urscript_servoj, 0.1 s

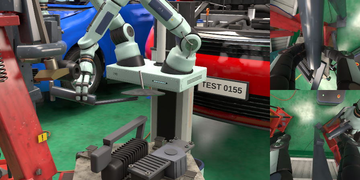R joints -3 27 5 83 -49 88 -101, 618 -252 1103, 0 0 -100, 0 100 0, 152, tips 0 -92 177, 15 90 178, -15 90 178. L joints -44 55 -9 105 -83 52 120, 602 -20 887, 48 30 -82, -63 -54 -56, 37, tips 0 29 176, 15 -29 180, -15 -33 180. Torso joints 513. Camera 1553 1005 1337, -76 -58 -28, -60 80 0
servoj([-0.0575, 0.4686, 0.0830, 1.4571, -0.8492, 1.5326, -1.7589]) # right
rq_move(0) # right
set_thumb([0.000, -0.092, 0.177]) # right
set_index([0.015, 0.090, 0.178]) # right
set_middle([-0.015, 0.090, 0.178]) # right
servoj([-0.7609, 0.9597, -0.1511, 1.8260, -1.4456, 0.9002, 2.0955]) # left
rq_move(193) # left
set_thumb([0.000, 0.029, 0.176]) # left
set_index([0.015, -0.029, 0.180]) # left
set_middle([-0.015, -0.033, 0.180]) # left
set_torso([0.513])

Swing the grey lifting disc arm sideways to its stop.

servoj([-0.0573, 0.4677, 0.0830, 1.4578, -0.8490, 1.5324, -1.7592]) # right
servoj([-0.7698, 0.9490, -0.1474, 1.8343, -1.4409, 0.9075, 2.0961]) # left
rq_move(187) # left
set_thumb([0.000, 0.034, 0.176]) # left
set_index([0.015, -0.030, 0.178]) # left
set_middle([-0.015, -0.035, 0.179]) # left
